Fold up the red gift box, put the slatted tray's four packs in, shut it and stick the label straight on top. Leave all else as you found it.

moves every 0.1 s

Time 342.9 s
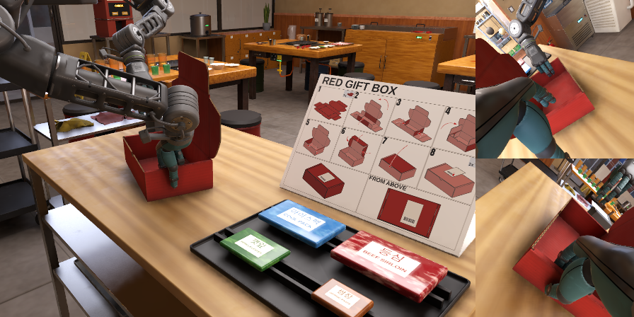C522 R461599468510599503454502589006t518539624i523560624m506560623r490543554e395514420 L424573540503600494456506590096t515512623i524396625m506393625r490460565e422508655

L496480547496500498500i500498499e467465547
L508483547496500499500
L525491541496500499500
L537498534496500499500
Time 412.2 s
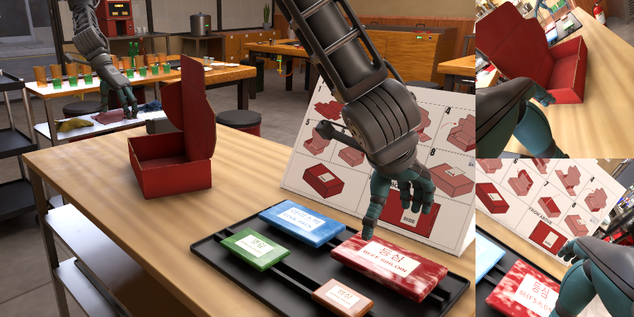C522 R561584393500600500574500568096t515479618i521615619m504616620r487616616e494466398 L408577542500600500417500555096t515513623i524396625m506393625r490460566e360497638

hold
hold
hold
L500501500
hold
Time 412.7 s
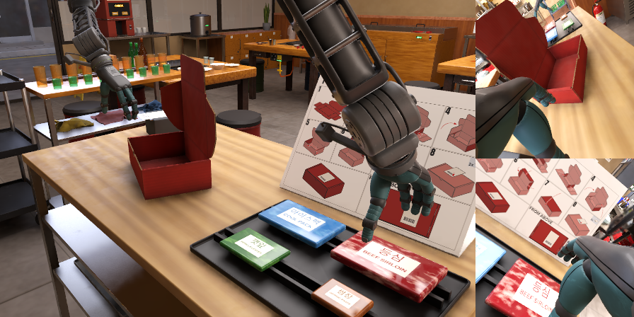C522 R561584393500600500574500568096t515479618i521615619m504616620r487616616e496466399 L408578542500600500417500555096t515513623i524396625m506393625r490460566e359498638

hold
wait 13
R499516500m500498501r500499501
R498531501t500504502i500498501m500497501e479544494
R497536502t500500501i500501499m500499500e484546501
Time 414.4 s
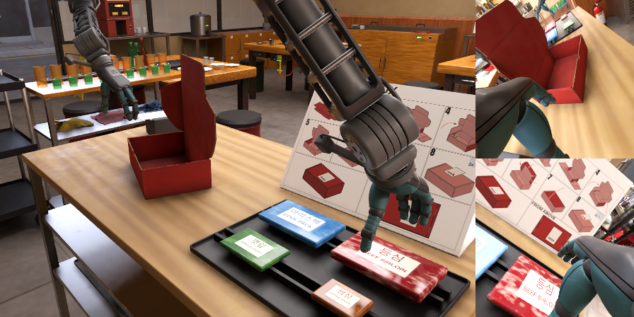C522 R561588393500600500574500568096t515479618i521615619m504615621r487615617e490475397 L408578542500600500417500555096t515513623i524396625m506393625r490460566e360499638

R501528503t500503502i500499501m500499500
R501523500t500499500m500501500
R499520499i500499501
R500512500
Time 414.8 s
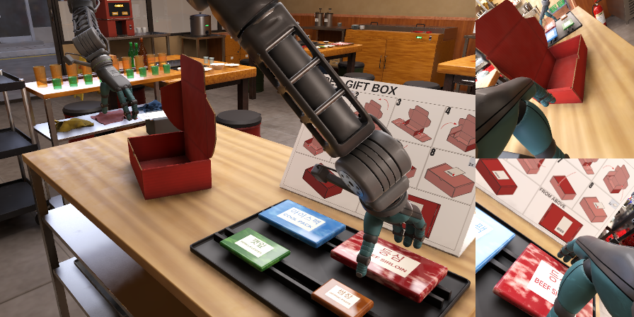C522 R560600394500600500573500568096t515481619i521614620m504614621r487615617e488489400 L408578542500600500417500555096t515513623i524396625m506393625r490460566e359499638

hold
hold
hold
hold
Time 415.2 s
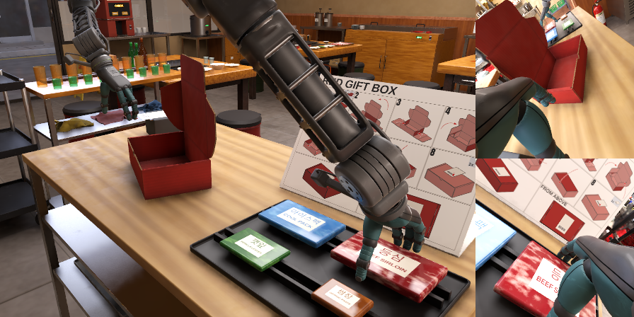C522 R560602394500600500574500568096t515480619i521613620m504615621r487615617e488490401 L408578542500600500417500555096t515513623i524396625m506393625r490460566e359499638

hold
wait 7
Rt500506503i500495503m500494503r500495503
hold
Rt500505503i500494503m500494503r500495503
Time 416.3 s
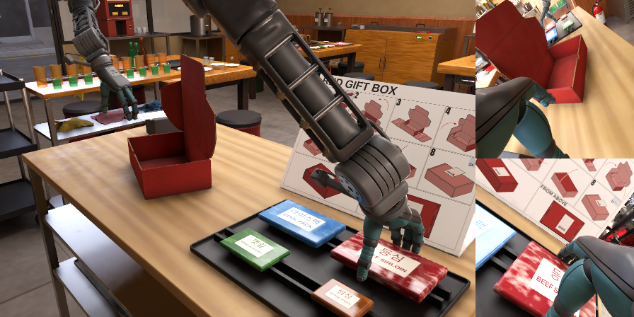C522 R560602394500600500574500568096t515485621i521609622m504609624r487610620e488490401 L408578542500600500417500555096t515513623i524396625m506393625r490460566e359499638

Rt500504502i500494503m500495502r500495502
Rt500504502m500495501r500495502
Rt500505502i500501500m500495501r500496501
Rt500504501i500501499m500495500r500494500
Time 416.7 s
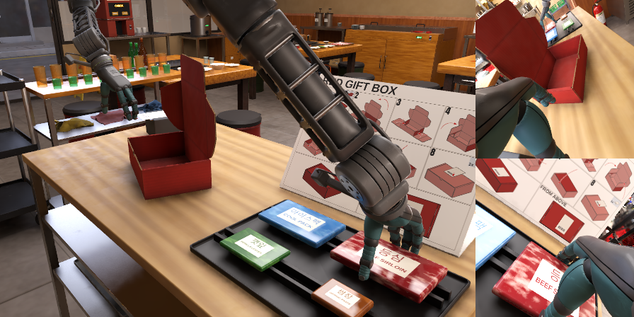C522 R561602394500600500574500568096t515489623i521608623m504604625r487605622e488490401 L408578542500600500417500555096t515513623i524396625m506393625r490460566e359499638

Rt500499500m499500500
R500500500t500509502i500493502m500497500r500498500
Rt500521504i500488504m500495501r500497501
Rt500530505i500484505m500492501r500495501
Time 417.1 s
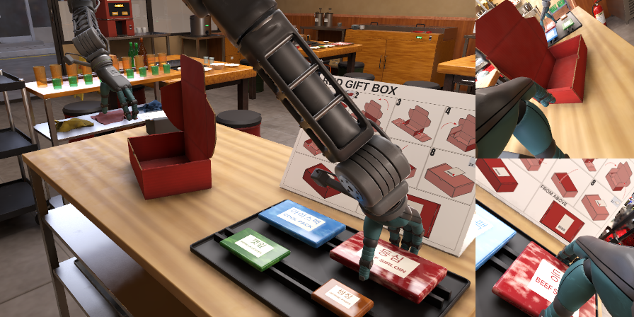C522 R560602394500600500574500568096t515491624i521605624m504603625r487603621e488490401 L408578542500600500417500555096t515513623i524396625m506393625r490460566e359499638

Rt500527504m500492501
R500498500t500529503i499483504m500490500
R500494500t500529504m500491500
R501488500r501495501
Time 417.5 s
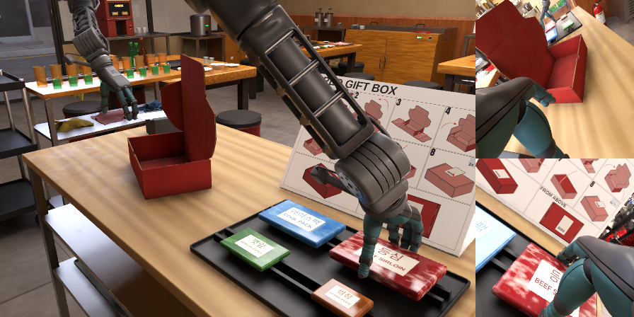C522 R560600394500600500574500568096t516491624i521604625m504602625r487602621e488489400 L408578542500600500417500555096t515513623i524396625m506393625r490460566e359499638

R502483500i500485504
R501485499
R500492500
hold
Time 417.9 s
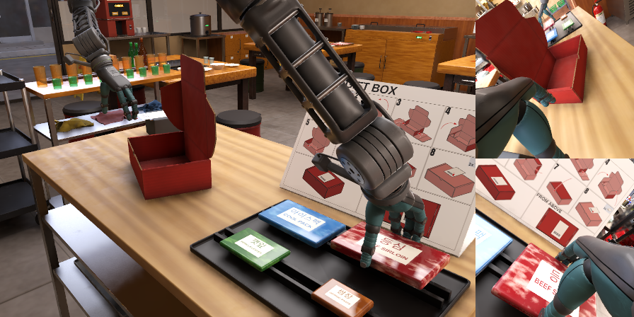C522 R560596394500600500574500568096t516490624i521604625m504602625r487602622e489482398 L408578542500600500417500555096t515513623i524396625m506393625r490460566e359499638

hold
hold
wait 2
R501497500t499530504e500497500 L500498500e500497500
R501491500e500491500 L500492500e500491500
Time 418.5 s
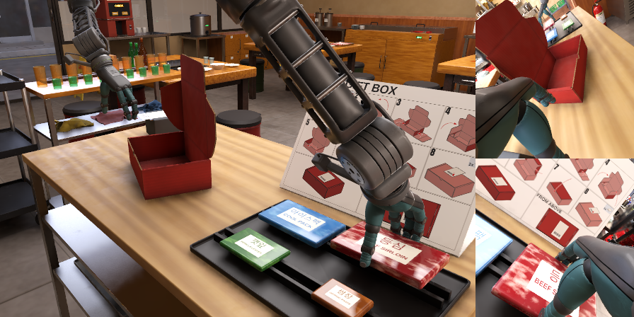C522 R560596394500600500574500568096t516490624i521604625m504602625r487602622e489482398 L408578542500600500417500555096t515513623i524396625m506393625r490460566e359498638

R500483500e500483500 L500484500e500484500
R500476499e501475499 L501477500e500479500
R500472499e502471499 L501474500e499477501
R500474500e501473499 L501475500e499477500
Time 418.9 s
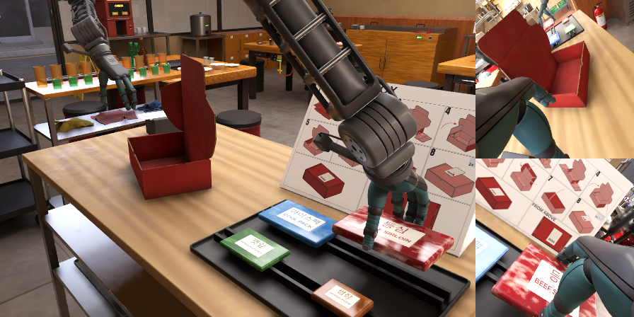C522 R560586394500600500574500568096t516490624i521604625m504602625r487602622e489472398 L408568542500600500417500555096t515513623i524396625m506393625r490460566e359490638

R501476500e500476500 L500477500e500478500
R500479500e500480500 L500480500e500479500
R500479500e500479500 L500480500e500479500
R500479500e500479500 L500479499e500479500
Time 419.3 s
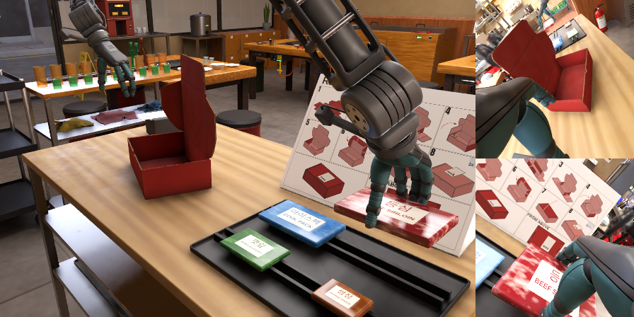C522 R560577394500600500574500568096t515490624i521604625m504602625r487602622e489463398 L408559542500600500417500555096t515513623i524396625m506393625r490460566e359481638

R501480500e500480500 L500480499e501480500
R500484500e499486501 L500485500e502482499
R500491500e499494502 L500493500e501489499
L500498500
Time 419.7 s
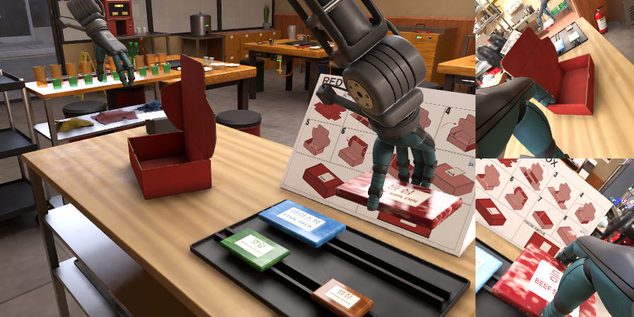C522 R560571394500600500574500568096t515490624i521604625m504602625r487602622e489457398 L408553542500600500417500555096t515513623i524396625m506393625r490460566e360473638

hold
hold
hold
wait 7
Rt498529504i499486504m501491501
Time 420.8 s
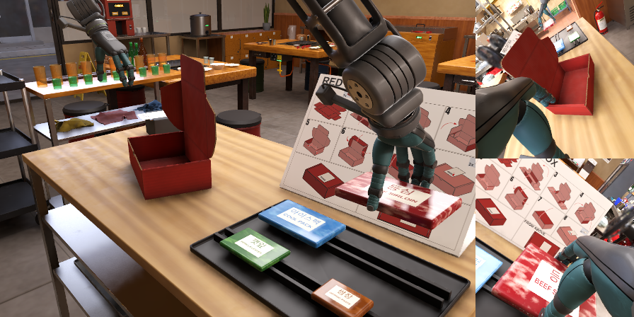C522 R560571394500600500574500568096t515490624i521604625m504602625r487602622e489457398 L408553542500600500417500555096t515513623i524396625m506393625r490460566e359473638

hold
hold
R487500506500502500500
R473501512500503499500e504472493
